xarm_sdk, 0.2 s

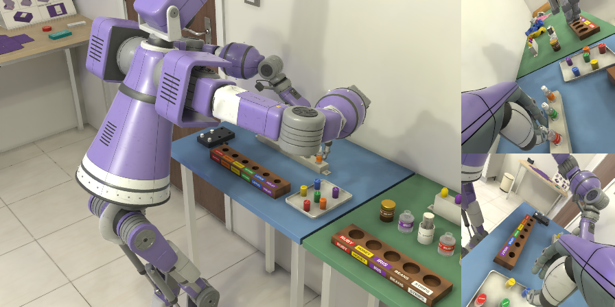R 365 -315 993, 0 0 -100, 10 100 0, 26, tips 15 26 124, 23 67 125, 6 67 125, -10 40 66. L 500 -84 927, 0 0 -100, -34 94 1, 5, tips 16 -36 124, 24 -56 126, 6 -54 125, -10 -43 56. Base. Camera -742 -1316 1868, 53 68 -51, 78 -63 -3
right.set_servo_cartesian([364.5, -314.6, 992.9, 179.9, -0.1, 174.5])
right.set_gripper_position(230)
right.move_thumb(14.8, 26.2, 124.3)
right.move_index(23.2, 67.0, 125.3)
right.move_middle(6.4, 67.4, 125.5)
right.move_ring(-10.0, 40.1, 66.0)
left.set_servo_cartesian([499.9, -84.4, 927.4, 179.7, 0.0, -160.4])
left.set_gripper_position(41)
left.move_thumb(15.6, -35.6, 124.1)
left.move_index(23.9, -56.1, 125.5)
left.move_middle(5.9, -54.5, 125.3)
left.move_ring(-9.9, -43.1, 55.7)
base.move(0.0, 0.0, 0.0)

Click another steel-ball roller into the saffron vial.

right.set_servo_cartesian([364.5, -314.3, 993.1, 179.9, -0.1, 174.5])
right.set_gripper_position(228)
right.move_thumb(14.8, 26.6, 123.9)
right.move_index(23.2, 67.2, 125.3)
right.move_middle(6.3, 67.7, 125.4)
right.move_ring(-10.3, 40.6, 65.8)
left.set_servo_cartesian([501.0, -88.8, 922.3, 180.0, 0.1, -160.4])
left.set_gripper_position(0)
left.move_thumb(15.8, -42.8, 122.0)
left.move_index(22.9, -52.0, 123.8)
left.move_middle(6.2, -50.7, 123.3)
base.move(0.1, -0.1, 0.0)
